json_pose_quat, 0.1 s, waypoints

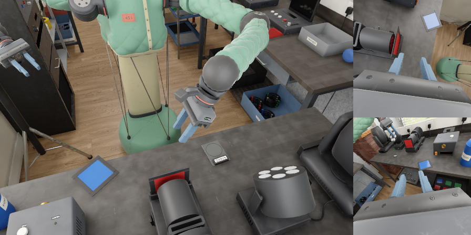R 532 -464 287, 76 53 -38, 54 -83 -10, 34. L 962 -34 257, 0 -50 -87, -100 0 0, 44. Camera 1395 -175 788, -67 20 -72, 30 95 -2
{"right": {"position": [0.532, -0.464, 0.287], "rotation": [0.197, -0.802, -0.210, -0.523], "gripper": 0.034}, "left": {"position": [0.962, -0.034, 0.257], "rotation": [0.181, 0.683, -0.683, 0.183], "gripper": 0.044}}

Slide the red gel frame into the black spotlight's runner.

{"right": {"position": [0.533, -0.464, 0.286]}, "left": {"position": [0.947, -0.034, 0.259], "rotation": [0.178, 0.684, -0.683, 0.186]}}
